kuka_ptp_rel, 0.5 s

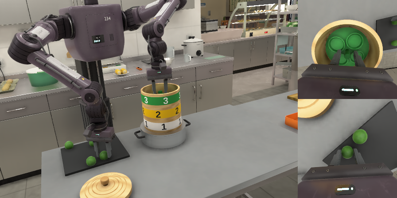R joints 79 41 -124 92 -49 -9 11, 428 -233 34, 0 1 -100, -78 -62 0, 39. L joints 109 20 -122 101 -62 13 -43, 464 76 233, 0 0 -100, -53 -85 0, 40. Torso joints 880. Base. Camera 1291 -611 584, -76 57 -33, 62 78 -8

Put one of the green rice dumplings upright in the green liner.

R: PTP_REL {A1 0.82, A2 0.50, A3 0.32, A4 1.06, A5 -0.91, A6 0.00, A7 0.40}
R: GRIP(35.8)
L: PTP_REL {A1 0.01, A2 0.02, A3 0.00, A4 0.05, A5 0.00, A6 -0.03, A7 0.02}
